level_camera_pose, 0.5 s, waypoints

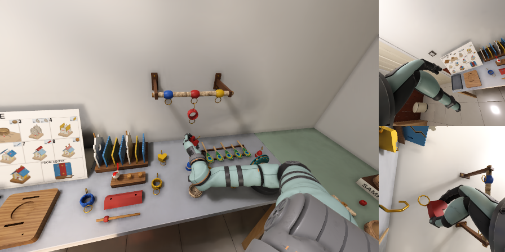R 52 467 525, 29 31 91, -71 -56 42, 39, tips 12 13 104, 18 64 106, 3 65 105. L -376 -34 34, 0 100 0, 66 0 -75, 81, tips 13 10 103, 18 -89 104, 3 -89 105. Base. Head -41 31. Camera 601, 4 58 81, 100 -7 0
R513617381529531591429444542039t500500500i500500500m500500500 L406491259500600500566500425081t500500500i500500500m500500500 B500500500 E500500

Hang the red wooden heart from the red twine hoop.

R513610378497514599403474500025t501512498i499492499m501496499 E501500
